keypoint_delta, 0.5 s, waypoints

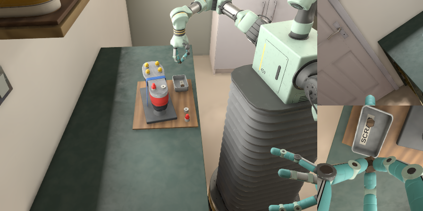R 70 746 1243, 0 100 -1, -99 0 11, 10, tips 0 -12 146, 11 7 146, -12 7 146. L 254 557 360, -96 7 27, 27 2 96, 142, tips 0 82 147, 71 -41 147, -71 -41 147. Base. Camera 927, -4 65 76, 100 6 0

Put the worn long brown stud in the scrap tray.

R501587502492500501512500501t500509495i485493492m515493492 L500500500500500500500500500 B500500500
